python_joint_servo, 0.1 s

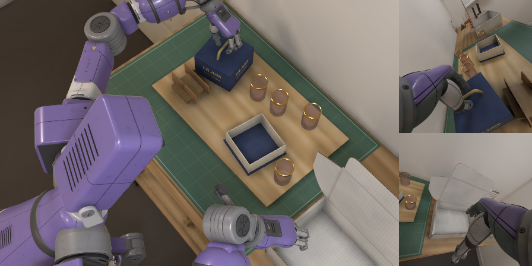R joints 146 47 -76 115 -97 97 -114, 492 -139 300, 0 0 -100, 100 0 0, 96, tips 15 -12 123, 21 106 124, 4 106 125, -13 107 122. L joints 116 79 -74 62 116 -80 -61, 501 520 125, 0 0 -100, -72 70 0, 23, tips 15 -28 124, 24 -66 125, 7 -66 125, -10 -40 66. Torso joints 339. Base. Camera 316 -478 1463, 4 47 -88, 99 -15 -3
right.servo_j([2.554, 0.826, -1.334, 1.998, -1.687, 1.694, -1.995])
right.gripper.move(0.096)
right.move_thumb(0.015, -0.012, 0.123)
right.move_index(0.021, 0.106, 0.124)
right.move_middle(0.004, 0.106, 0.125)
right.move_ring(-0.013, 0.107, 0.122)
left.servo_j([2.028, 1.371, -1.284, 1.089, 2.031, -1.395, -1.072])
left.gripper.move(0.023)
left.move_thumb(0.015, -0.028, 0.124)
left.move_index(0.024, -0.066, 0.125)
left.move_middle(0.007, -0.066, 0.125)
left.move_ring(-0.010, -0.040, 0.066)
torso.move(0.339)
base.move(0.000, 0.000, 0.000)

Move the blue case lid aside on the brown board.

left.gripper.move(0.014)
left.move_thumb(0.015, -0.033, 0.124)
left.move_index(0.024, -0.061, 0.125)
left.move_middle(0.007, -0.061, 0.125)
